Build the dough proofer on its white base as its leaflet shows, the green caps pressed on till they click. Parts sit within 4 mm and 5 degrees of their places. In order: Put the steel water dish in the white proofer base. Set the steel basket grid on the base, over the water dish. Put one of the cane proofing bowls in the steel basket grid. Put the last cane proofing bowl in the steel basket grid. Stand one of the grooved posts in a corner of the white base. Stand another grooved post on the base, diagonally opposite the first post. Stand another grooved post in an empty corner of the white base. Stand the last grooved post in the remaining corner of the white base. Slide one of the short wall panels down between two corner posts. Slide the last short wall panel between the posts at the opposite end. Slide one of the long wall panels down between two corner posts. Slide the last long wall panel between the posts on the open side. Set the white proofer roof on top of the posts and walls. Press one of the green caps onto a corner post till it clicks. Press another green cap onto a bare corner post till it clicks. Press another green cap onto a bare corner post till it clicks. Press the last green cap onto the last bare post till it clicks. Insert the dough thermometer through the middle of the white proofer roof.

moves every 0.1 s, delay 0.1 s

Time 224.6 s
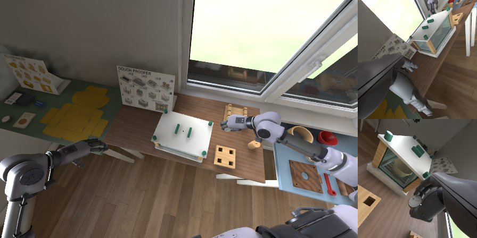C563 R570663319496599511406493532033t514522624i523570625m505570625r488541558l473539553e640594243 L397648274500600500433500426096t515512623i526395624m505394625r484394622l460398603e387621180 E483563

R465456511478525515500t503521494r500501499l500501499
R457457507479525516500
R453460504480525516500
R450465499482524517500
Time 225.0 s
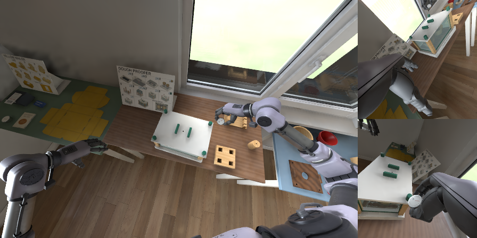C563 R554644322475596485425491565033t515522624i523570625m505570625r488542556l472540551e634606247 L397648274500600500433500426096t515512623i526395624m505394625r484394622l460398603e387621181 E483563

R445467495483523518500
R444471491485521517500
R444475489487520516500
R447480488489518514500
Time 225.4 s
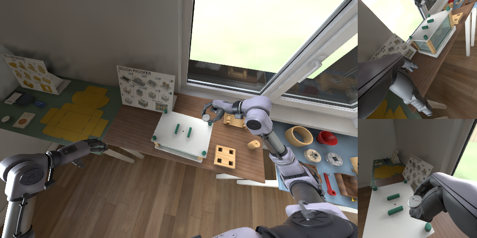C563 R530631319447582477452494587033t515522624i523570625m505570625r488542556l472540551e614630250 L397648274500600500432500426096t515512623i526395624m505394625r484394622l460398603e387621181 E483563

R451485488491516513500
R458498489493513511500
R465518490494510509500
R476535492496507506500
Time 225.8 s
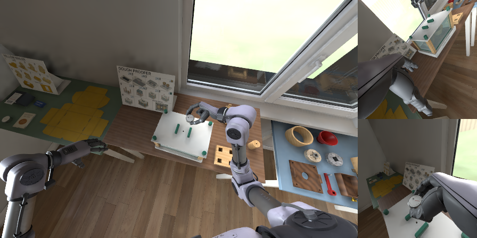C563 R510626314429567481473498596033t515522624i523570625m505570625r488542556l472540551e572651244 L397647274500600500433500426096t515512623i526395624m505394625r484394622l460398603e387621181 E483563

R488540496
R497535499
R500524500500500500500
R500513500
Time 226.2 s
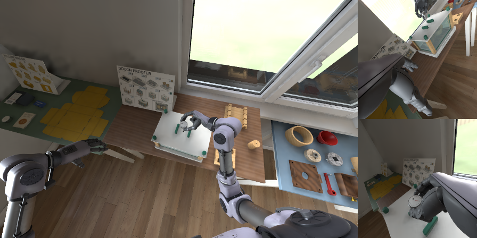C564 R505641313425564483477500597033t515522624i523570625m505570625r488542556l472540551e556654229 L397648274500600500433500426096t515512623i526395624m505394625r484394622l460398603e387621181 E483563

hold
hold
hold
R501502500501500501500
R501505500502500503500
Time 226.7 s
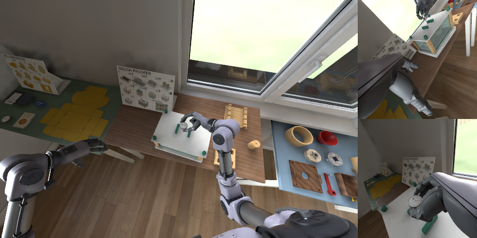C564 R505643313425564483477500597033t515522624i523570625m505570625r488542556l472540551e557654227 L397648274500600500433500426096t515512623i526395624m505394625r484394622l460398603e387621181 E483563

R501508499
R501510499
R500516500
R500521500
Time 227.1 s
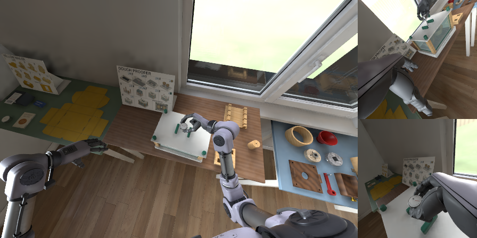C564 R506646313424562484477498597033t515522624i523570625m505570625r488542556l472540551e560654225 L397648274500600500433500426096t515512623i526395624m505394625r484394622l460398603e387621181 E483563

R500524500
R500523500
R500518500t503521495r500501499l500501499
R500510500
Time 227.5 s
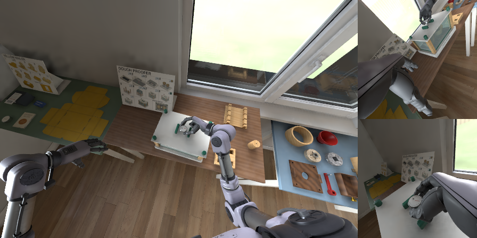C564 R505655313424562484477498597033t515522624i523570625m505570625r488542556l472540551e562654221 L397648274500600500433500426096t515512623i526395624m505394625r484394622l460398603e387621181 E483563

R500505500
hold
hold
Rt501517496i499492498m500492497
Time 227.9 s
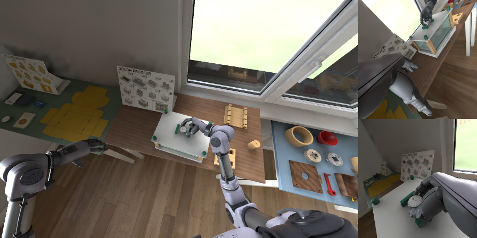C563 R506657313424563484477497597033t516522624i523570625m505570625r488543555l472540550e562654220 L397648274500600500433500426096t515512623i526395624m505394625r484394622l460398603e387621180 E483563

R500502498t500506499i500497499m500497499
Rt500499500i500501500m500501500
hold
Ri500501500m500501500
R500499499t501500500i500501500m500501500
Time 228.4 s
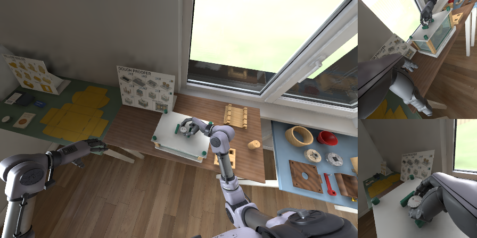C563 R506657313424563484477497597037t515520624i523571625m505571625r488543555l472540550e562654220 L397648274500600500433500426096t515512623i526395624m505394625r484394622l460398603e387621180 E483563

R500485499t500498500i500503500m500503500
R500467499t500493500i501507500m500508500r500498502l500499502
R499449500t499492500i501508500m500509500r500497506l501498505
R499440500t500495500m500506500r500497507l501498506
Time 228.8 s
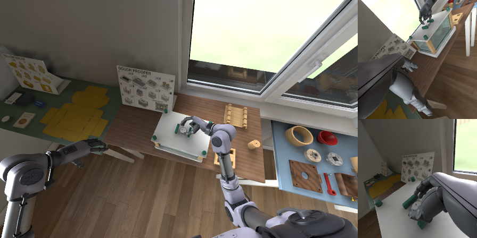C564 R506651313424563484477498597043t516517624i523575625m505575625r488543556l472540551e561654223 L397648274500600500433500426096t515512623i526395624m505394625r484394622l460398603e387621181 E483563

R500446500r500498506l500498506
R500460500r500500505
R500479500
R499492500l500500501
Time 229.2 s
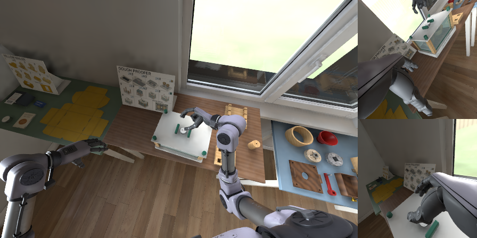C563 R506630313424563484478497597054t515512624i524580625m505581625r489540564l473537558e557653234 L397648274500600500433500426096t515512623i526395624m505394625r484394622l460398603e387621181 E483563

R500499500r500500501l500500501
hold
hold
hold
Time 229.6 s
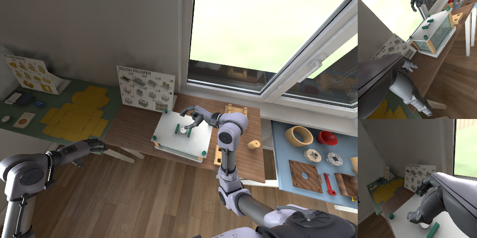C564 R505628313424562484477498597054t515512624i524580625m505581625r489540566l473537559e556653235 L397648274500600500433500426096t515512623i526395624m505394625r484394622l460398603e387621181 E483563

hold
hold
hold
hold
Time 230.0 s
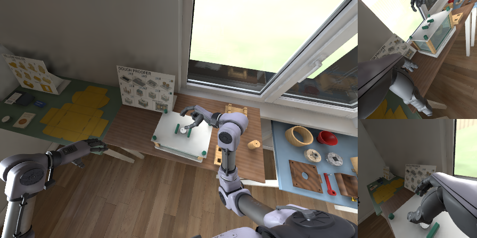C564 R505628313424562484477498597054t515512624i524580625m505581625r489540566l473537559e556653235 L397648274500600500433500426096t515512623i526395624m505394625r484394622l460398603e387621181 E483563

hold
hold
hold
hold
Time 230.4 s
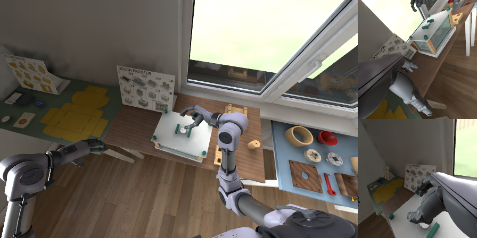C564 R505628313424562484477498597054t515512624i524580625m505581625r489540566l473537559e556653235 L397648274500600500433500426096t515512623i526395624m505394625r484394622l460398603e387621181 E483563

done
